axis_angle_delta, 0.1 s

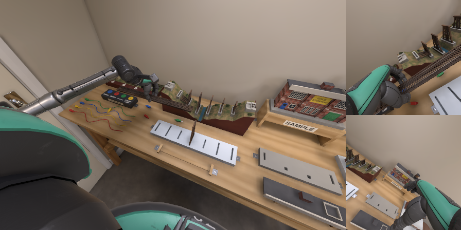R 392 -305 1269, 0 0 -100, 100 0 0, 96, tips 15 -12 123, 21 106 124, 4 106 125, -13 107 122, -28 104 102. L 487 327 1041, 2 -1 -100, -100 -1 -2, 30, tips 15 -25 125, 23 -69 126, 7 -70 125, -10 -42 56, -22 -42 52. Base. Head 24 46. Camera 82 34 1437, 62 28 -73, 41 -91 -1

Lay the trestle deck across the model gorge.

right position: 0.0 -0.1 0.0; rotation: 0.85 0.03 0.53 0.1
left position: 2.7 -4.9 1.5; rotation: 0.37 -0.28 -0.88 0.2; gripper: 1.5; thumb: 0.1 -1.0 -0.2; index: -0.1 0.7 -0.1; middle: 0.0 0.5 -0.1; ring: 0.0 0.0 0.0; little: 0.0 0.0 0.0
base: 0.0 0.0 0.0
